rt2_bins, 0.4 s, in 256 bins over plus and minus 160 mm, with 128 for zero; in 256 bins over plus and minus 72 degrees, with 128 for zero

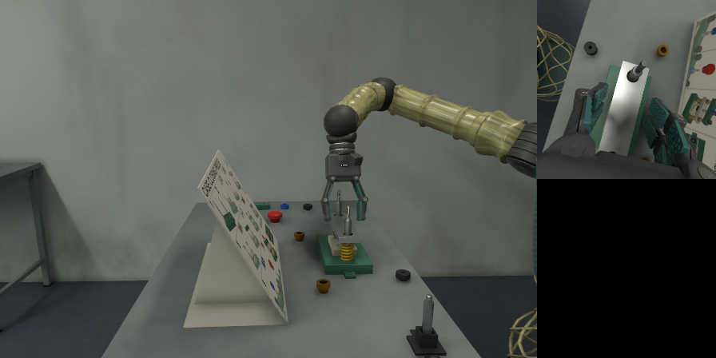R 623 -173 118, 5 33 -94, 99 -17 0, 68. Camera 946 785 439, -14 -96 -22, -99 15 -2

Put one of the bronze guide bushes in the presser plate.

0 133 179 145 127 128 107 101
